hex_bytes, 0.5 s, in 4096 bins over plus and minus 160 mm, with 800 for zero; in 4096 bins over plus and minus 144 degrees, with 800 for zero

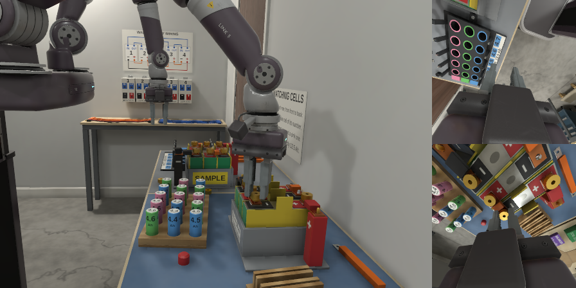R 87 217 577, 0 100 0, 92 0 -39, 19. L -206 170 1142, 0 100 0, -96 0 -27, 34. Base. Camera 349, 1 21 98, 100 -3 0

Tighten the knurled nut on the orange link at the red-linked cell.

7F67FE803802801B5BFEF800800800800800800A3B800800800
